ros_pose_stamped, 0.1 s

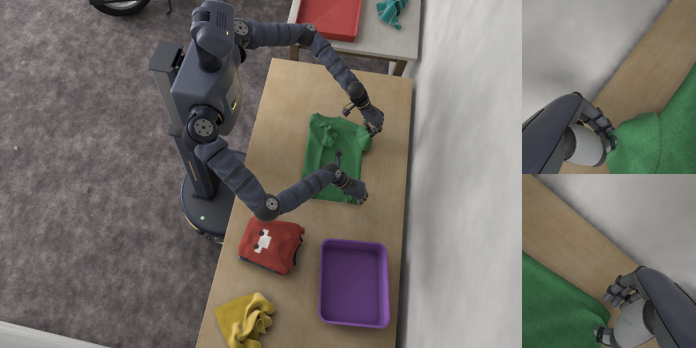R 637 -137 824, 4 0 -100, 100 6 4, 34, tips 15 23 125, 21 71 126, 4 72 126, -12 72 122, -28 73 109. L 666 166 843, 9 -4 -100, -92 39 -9, 0, tips 15 -45 122, 17 -59 126, 4 -55 125, -13 -50 122, -27 -52 109. Base. Camera 469 -887 2382, -13 43 -89, 97 24 -2
right_pose: {position: {x: 0.6369, y: -0.1366, z: 0.8243}, orientation: {x: 0.684, y: 0.729, z: 0.014, w: 0.013}}
right_gripper: {position: 0.0341}
right_thumb: {thumb_x: 0.0146, thumb_y: 0.0225, thumb_z: 0.1248}
right_index: {index_x: 0.0209, index_y: 0.0713, index_z: 0.1257}
right_middle: {middle_x: 0.0040, middle_y: 0.0720, middle_z: 0.1255}
right_ring: {ring_x: -0.0125, ring_y: 0.0719, ring_z: 0.1218}
right_little: {little_x: -0.0278, little_y: 0.0733, little_z: 0.1092}
left_pose: {position: {x: 0.6662, y: 0.1664, z: 0.8429}, orientation: {x: -0.552, y: 0.833, z: -0.039, w: 0.025}}
left_gripper: {position: 0.0000}
left_thumb: {thumb_x: 0.0150, thumb_y: -0.0451, thumb_z: 0.1217}
left_index: {index_x: 0.0173, index_y: -0.0590, index_z: 0.1257}
left_middle: {middle_x: 0.0039, middle_y: -0.0546, middle_z: 0.1247}
left_ring: {ring_x: -0.0126, ring_y: -0.0500, ring_z: 0.1218}
left_little: {little_x: -0.0274, little_y: -0.0517, little_z: 0.1095}
base: {forward: 0.0000, left: 0.0000, turn_left: 0.000}

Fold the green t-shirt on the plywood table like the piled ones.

right_pose: {position: {x: 0.6370, y: -0.1366, z: 0.8161}, orientation: {x: 0.684, y: 0.730, z: 0.014, w: 0.013}}
right_gripper: {position: 0.0343}
right_thumb: {thumb_x: 0.0148, thumb_y: 0.0225, thumb_z: 0.1248}
right_index: {index_x: 0.0216, index_y: 0.0713, index_z: 0.1255}
right_middle: {middle_x: 0.0041, middle_y: 0.0718, middle_z: 0.1255}
right_ring: {ring_x: -0.0125, ring_y: 0.0715, ring_z: 0.1218}
right_little: {little_x: -0.0277, little_y: 0.0735, little_z: 0.1092}
left_pose: {position: {x: 0.6660, y: 0.1663, z: 0.8431}, orientation: {x: -0.552, y: 0.832, z: -0.039, w: 0.025}}
left_thumb: {thumb_x: 0.0190, thumb_y: -0.0711, thumb_z: 0.1076}
left_index: {index_x: 0.0193, index_y: -0.0375, index_z: 0.1166}
left_middle: {middle_x: 0.0041, middle_y: -0.0469, middle_z: 0.1205}
left_ring: {ring_x: -0.0126, ring_y: -0.0499, ring_z: 0.1218}
left_little: {little_x: -0.0275, little_y: -0.0516, little_z: 0.1095}
